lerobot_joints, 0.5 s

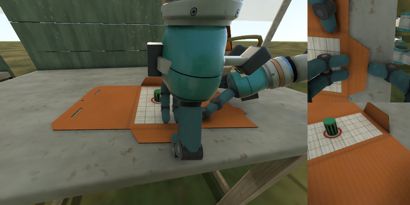R joints 27 50 -13 122 77 -51 57, 456 -118 827, 37 77 -52, 91 -41 5, 126, tips 0 -102 125, 12 102 129, -12 102 129. L joints 118 29 -91 122 -97 76 -60, 315 -34 834, 10 1 -100, -99 -2 -10, 26, tips 0 22 129, 12 -21 131, -12 -21 131. Torso joints 416. Base. Head 0 32. Camera 189 0 969, 85 0 -52, 0 -100 0
{"right_j1.pos": 27.5, "right_j2.pos": 50.2, "right_j3.pos": -13.3, "right_j4.pos": 121.6, "right_j5.pos": 77.0, "right_j6.pos": -51.3, "right_j7.pos": 57.0, "right_grip.pos": 100, "right_thumb_x.pos": 0.0, "right_thumb_y.pos": -102.2, "right_thumb_z.pos": 125.3, "right_index_x.pos": 11.5, "right_index_y.pos": 101.9, "right_index_z.pos": 128.9, "right_middle_x.pos": -11.5, "right_middle_y.pos": 102.3, "right_middle_z.pos": 128.5, "left_j1.pos": 117.5, "left_j2.pos": 29.5, "left_j3.pos": -91.4, "left_j4.pos": 122.1, "left_j5.pos": -97.2, "left_j6.pos": 75.5, "left_j7.pos": -60.3, "left_grip.pos": 21, "left_thumb_x.pos": 0.0, "left_thumb_y.pos": 22.1, "left_thumb_z.pos": 129.5, "left_index_x.pos": 11.5, "left_index_y.pos": -21.3, "left_index_z.pos": 130.5, "left_middle_x.pos": -11.5, "left_middle_y.pos": -20.9, "left_middle_z.pos": 130.8, "t1.pos": 415.8, "forward.pos": 0.0, "left.pos": 0.0, "turn_left.pos": 0.0, "pan.pos": 0.0, "tilt.pos": 31.5}

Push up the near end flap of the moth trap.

{"right_j1.pos": 26.8, "right_j2.pos": 49.4, "right_j3.pos": -13.9, "right_j4.pos": 120.6, "right_j5.pos": 75.9, "right_j6.pos": -50.5, "right_j7.pos": 56.1, "right_grip.pos": 100, "right_thumb_x.pos": 0.0, "right_thumb_y.pos": -96.3, "right_thumb_z.pos": 129.2, "right_index_x.pos": 11.5, "right_index_y.pos": 102.2, "right_index_z.pos": 128.7, "right_middle_x.pos": -11.5, "right_middle_y.pos": 100.8, "right_middle_z.pos": 129.8, "left_j1.pos": 116.3, "left_j2.pos": 28.8, "left_j3.pos": -92.5, "left_j4.pos": 121.7, "left_j5.pos": -98.8, "left_j6.pos": 75.0, "left_j7.pos": -60.0, "left_grip.pos": 21, "left_thumb_x.pos": 0.0, "left_thumb_y.pos": 22.5, "left_thumb_z.pos": 129.8, "left_index_x.pos": 11.5, "left_index_y.pos": -21.0, "left_index_z.pos": 130.4, "left_middle_x.pos": -11.5, "left_middle_y.pos": -21.1, "left_middle_z.pos": 130.9, "t1.pos": 415.2, "forward.pos": 0.0, "left.pos": -0.1, "turn_left.pos": 0.0, "pan.pos": 0.0, "tilt.pos": 31.5}
